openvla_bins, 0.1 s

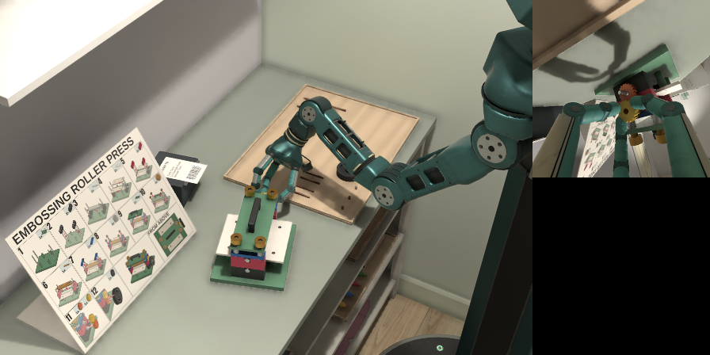R -6 44 1846, -46 88 -11, 25 1 -97, 21, tips 0 -11 146, 21 12 151, -19 11 151. Base. Camera 1303, 1 -76 -65

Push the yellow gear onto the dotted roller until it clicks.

128 129 126 128 129 129 10 128 128 128 128 128 128 128 128 128 128 128 128
